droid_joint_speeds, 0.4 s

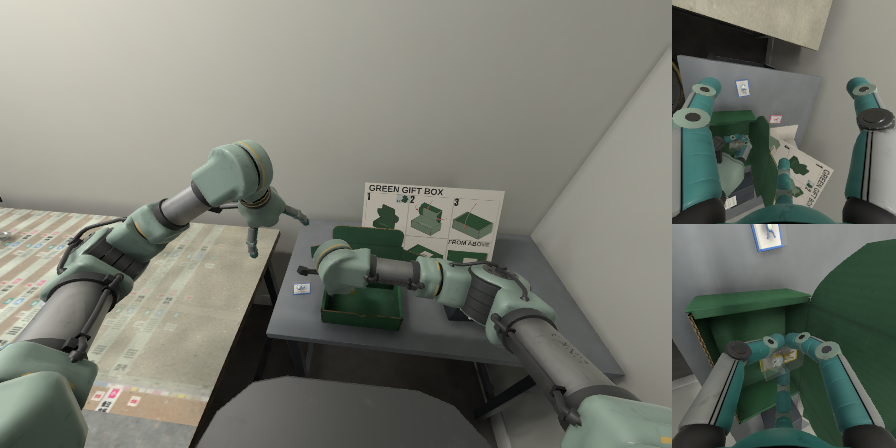R joints 64 8 -86 98 74 -113 154, 523 37 100, 47 -1 -89, 76 -51 40, 27, tips 0 -8 146, 7 5 147, -42 24 147. L joints 68 37 -52 118 115 -150 -16, 541 211 284, 46 9 -88, 65 65 40, 142, tips 0 82 147, 71 -41 147, -71 -41 147. Torso joints 418. Base. Head 6 41. Camera 111 10 681, 74 7 -66, 10 -99 0

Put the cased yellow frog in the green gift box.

[-0.23, -0.05, -0.06, -0.37, -0.47, 0.45, -0.34, 0.91, 0.000, 0.000, 0.000, 0.000, 0.000, 0.000, 0.000, 0.000, 0.000, 0.00, 0.00, 0.00, 0.00, 0.00, 0.00, 0.00, 0.00, 0.000, 0.000, 0.000, 0.000, 0.000, 0.000, 0.000, 0.000, 0.000, 0.000, 0.000, 0.000, 0.000, 0.00, 0.00]
